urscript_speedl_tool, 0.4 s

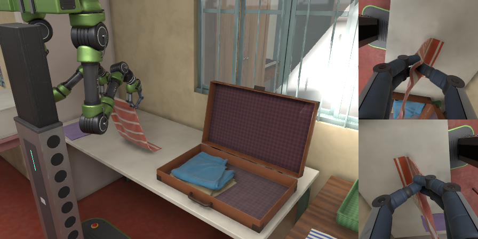R -256 584 1582, 3 100 3, -77 4 -63, 0, tips 0 -3 140, 12 0 142, -12 9 146. L -457 585 1755, 4 100 3, 51 -5 86, 0, tips 0 4 141, 12 -5 144, -12 -8 144. Base. Camera 1699, -1 39 92, 100 2 0

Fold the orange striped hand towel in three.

speedl(in_tool([-0.008, -0.050, -0.080, 0.06, -0.01, 0.00]), a=5) # right
rq_move(255) # right
set_thumb([0.000, 0.000, 0.000]) # right
set_index([0.000, 0.000, 0.000]) # right
set_middle([0.000, 0.000, 0.000]) # right
speedl(in_tool([-0.009, 0.049, -0.079, -0.06, 0.01, 0.00]), a=5) # left
rq_move(255) # left
set_thumb([0.000, 0.000, 0.000]) # left
set_index([0.000, 0.000, 0.000]) # left
set_middle([0.000, 0.000, 0.000]) # left
set_base([0.000, 0.000, 0.000])
